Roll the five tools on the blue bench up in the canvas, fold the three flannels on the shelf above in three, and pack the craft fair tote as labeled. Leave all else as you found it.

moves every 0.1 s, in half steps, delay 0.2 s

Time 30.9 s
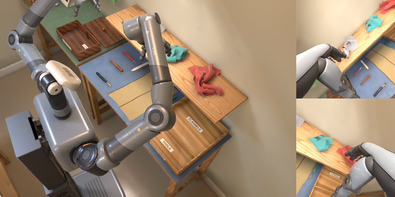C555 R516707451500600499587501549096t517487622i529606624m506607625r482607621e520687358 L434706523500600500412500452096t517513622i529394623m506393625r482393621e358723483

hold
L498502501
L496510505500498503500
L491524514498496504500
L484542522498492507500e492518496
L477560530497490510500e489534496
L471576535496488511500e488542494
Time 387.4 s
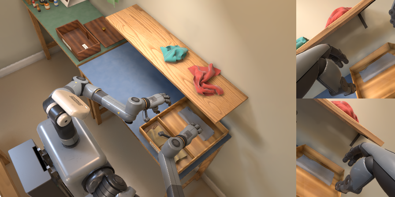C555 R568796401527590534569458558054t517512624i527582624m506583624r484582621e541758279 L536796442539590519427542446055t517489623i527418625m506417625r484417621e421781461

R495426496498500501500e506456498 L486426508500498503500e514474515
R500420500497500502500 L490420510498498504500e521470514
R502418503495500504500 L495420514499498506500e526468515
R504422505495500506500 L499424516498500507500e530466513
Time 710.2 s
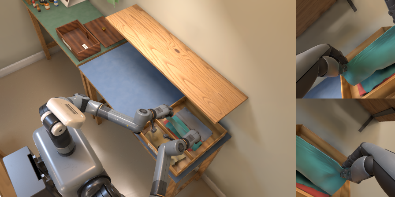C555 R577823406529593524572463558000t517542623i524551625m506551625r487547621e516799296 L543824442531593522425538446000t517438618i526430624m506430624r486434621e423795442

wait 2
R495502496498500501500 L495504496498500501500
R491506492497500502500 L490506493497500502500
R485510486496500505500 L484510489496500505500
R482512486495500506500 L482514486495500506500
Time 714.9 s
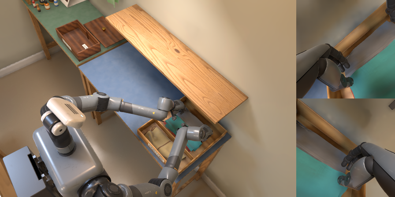C555 R595840419504600504578494563025t517526624i525567625m506568625r486568621e527786326 L563840459505600503419506441024t517474624i525433624m506433625r486433621e451785438

R500472500504500495500e508498484 L500472503504500495500
R495472494504500495500 L490472497505500494500e482500516
R487470490505500494500 L486470491504500492500e475502519
R481470482507500492500 L479472486504500492500
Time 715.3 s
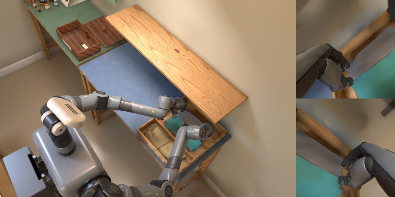C555 R596833420508599506577489563025t517526624i525567625m506568625r486568621e528786323 L564833459509599507420512442024t517474624i525433624m506433625r486433621e449784440

R475470481507500492500 L475470484505500494500
R476470478507500492500 L473470481507500492500
R474470479507500492500 L473470481507500492500
R477474480505500494500 L476474485504500492500
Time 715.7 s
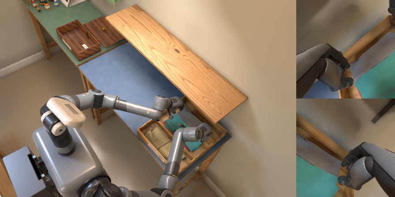C555 R592828417513598511577483562025t517526624i525567625m506568625r486568621e527789316 L560827457514598510420518442024t517474624i525433624m506433625r486433621e444785442

R481480485504500495500 L482478486504500495500
R490486490 L488486491502500496500
R495494496502500499500 L495492496
L497498500500500500500
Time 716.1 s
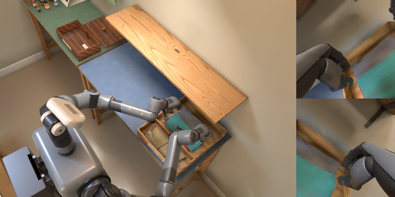C555 R587822413518597514576477561025t517526624i525567625m506568625r486568621e525792308 L555822453520597514422524443024t517474624i525433624m506433625r486433621e437788444

R500500500 L500500500
hold
hold
R492496493t500498500i500503500m500502500r500503500 L492496496t500502500i500498500m500497500r500498500
R488494487t500492500i501508500m500508500r499508500 L483492490t500508500i501492500m500492500r499492500
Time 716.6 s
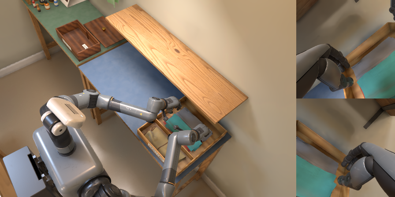C555 R587822413519597515576476561025t517526624i525567625m506568625r486568621e525792308 L555822453520597514422524443024t517474624i525433624m506433625r486433621e437788444

R480490480498498501500t500487500i501513500m500513500r499511500 L475488487t500513500i501487500m500486500r499488500
R475484474t500483500i502516500m500517500r499516500 L468486481498500501500t500517500i502484500m500484500r499484500
R471482472498498501500t500482500i502517500m500518500r498518500 L464486479t500518499i502483500m500482499r498483500
R471484472t500481500i502517500m500518500r498518500 L464484479500502503500t500519499i502482500m500482499r498483500e474498512
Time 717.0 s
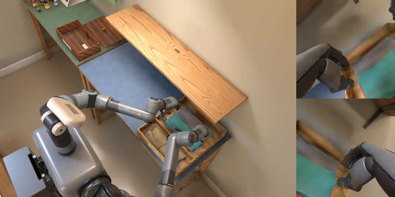C555 R585821410518597515575477561038t517519624i526575625m506575625r485575621e525793305 L552820452520597514422524443038t517480624i526426625m506426625r485426621e434788445

R470484470498498501500t500483499i501515500m500518499r498517499 L463484481500502503500t500517500i502483500m500482500r499485500
R469484473t500484498i501512500m500515500r499513499e499498468 L463484481t500516498i501488499m500484500r499484500
R472484473498498504500e499496468 L465484481497500502500i501494499
R472484473i501506499r499506500 L467484483i500495499
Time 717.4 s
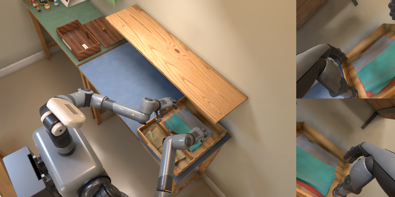C555 R578817404518597514575477563083t517497624i528596625m506597625r483597622e523794298 L544817447519597513421523444083t516503623i528403625m506403625r483405621e428789447

R474486472498498501500 L465484484500502503500r500498500
R474484472498498501500 L465484484500502503500
R475482474497498502500 L466482485498502504500
R476482475497498502500 L468482487498502504500
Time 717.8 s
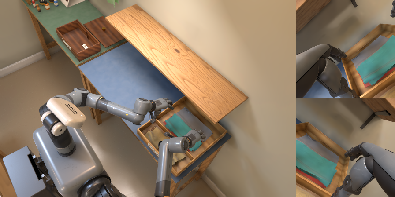C555 R572813397516598514574479564096t517487622i529605624m506607625r482607621e521794290 L536813443517598512420521444096t516512622i529394623m506393625r482393621e421789448

R479482476498498504500 L469482489497502502500
R481480475498496504500 L467482490498502504500
R481480475495496504500 L467480490498504504500
R479482476 L467480490498504504500
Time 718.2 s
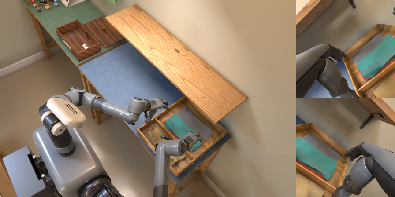C555 R567810392514598512573481565096t517487622i529605624m506607625r482607621e521794287 L529810440516598511419519445096t516513621i529394623m506393625r482393621e418789449

R479480476497498502500 L467482490497502502500
R479482476498496504500 L468482491498502504500e482490509
R481482475498496504500 L470482490498502504500e483488510
R482484476497498502500 L471484492498502504500
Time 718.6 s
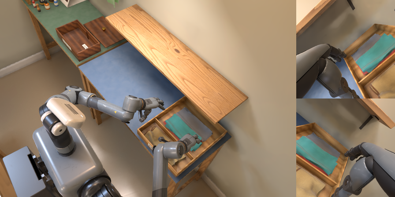C555 R563806387512599510572484567096t517487622i529605624m506607625r482607621e520793282 L522806438514599509417516446096t516513621i529394623m506393625r482393621e413788450

R483486478497498502500 L471486492498502504500
R484486479497498502500 L472488493498502504500
R485488481497498502500 L474488495498502504500
R485490481498498504500 L475488494497502502500
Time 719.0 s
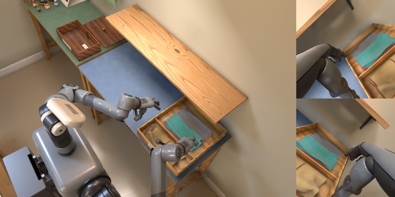C555 R558802382510599509571487569096t517487622i529605624m506607625r482607621e519792278 L516802436511599507416513448096t516513621i529394623m506393625r482393621e409786451

R485490481498498504500 L475490494497502502500
R484488479497498502500 L474488495498502504500
R484488479497498502500e502488483 L474488495
R484488479497500502500e502490486 L475488494498502504500
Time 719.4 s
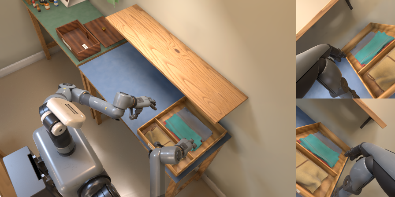C555 R555799377507599507570490571096t517487622i529605624m506607625r482607621e518791274 L509799434509599505415510449096t516513621i529394623m506393625r482393621e404784452

R487490482497500502500 L476490495
R489492486497498502500 L481492495
R493494490 L488494497498500501500e494504495
L494498499e500512490
